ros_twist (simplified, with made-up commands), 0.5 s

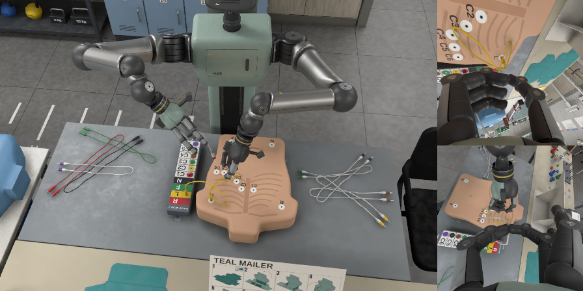R 512 -115 424, 16 68 -72, 92 16 37, 0, tips 0 -10 130, 23 77 145, 0 4 132, -23 78 145. L 548 -12 232, 36 -35 -87, 93 7 36, 0, tips 0 1 144, 23 -11 108, 0 -12 109, -23 -11 108. Base. Camera 1401 4 1571, -59 -3 -81, -3 100 -2

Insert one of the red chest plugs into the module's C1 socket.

right_twist: {linear: {x: 0.000, y: 0.001, z: 0.000}, angular: {x: 0.00, y: 0.00, z: 0.00}}
right_gripper: {position: 0.000}
right_thumb: {thumb_x: 0.000, thumb_y: 0.000, thumb_z: 0.000}
right_index: {index_x: 0.000, index_y: 0.000, index_z: 0.000}
right_middle: {middle_x: 0.000, middle_y: 0.000, middle_z: 0.000}
right_ring: {ring_x: 0.000, ring_y: 0.000, ring_z: 0.000}
left_twist: {linear: {x: -0.021, y: -0.008, z: 0.086}, angular: {x: -0.31, y: 0.51, z: 0.00}}
left_gripper: {position: 0.000}
left_thumb: {thumb_x: 0.000, thumb_y: -0.002, thumb_z: 0.002}
left_index: {index_x: 0.000, index_y: 0.000, index_z: 0.000}
left_middle: {middle_x: 0.000, middle_y: 0.000, middle_z: 0.000}
left_ring: {ring_x: 0.000, ring_y: 0.000, ring_z: 0.000}
cmd_vel: {linear: {x: 0.000, y: 0.000}, angular: {z: 0.000}}
